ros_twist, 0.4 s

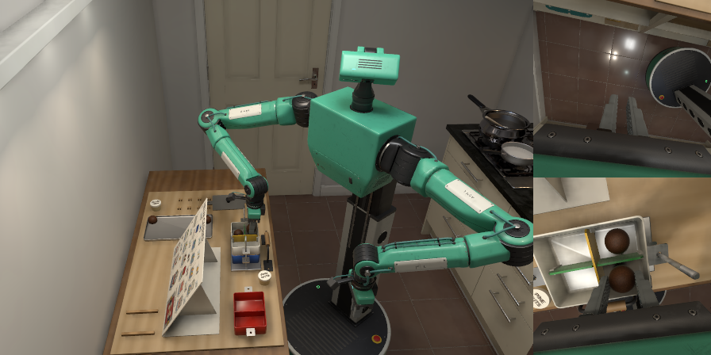R 383 -198 121, 5 -8 -100, -55 -83 4, 37. L 439 397 242, 0 0 -100, -55 -83 0, 14. Base. Camera 1185 878 1308, -52 -64 -57, -78 62 2

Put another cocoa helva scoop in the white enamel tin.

right_twist: {linear: {x: -0.001, y: -0.002, z: -0.064}, angular: {x: 0.00, y: 0.00, z: 0.00}}
right_gripper: {position: 0.036}
left_twist: {linear: {x: 0.000, y: 0.000, z: 0.000}, angular: {x: 0.00, y: 0.00, z: 0.00}}
left_gripper: {position: 0.014}
cmd_vel: {linear: {x: 0.000, y: 0.000}, angular: {z: 0.000}}
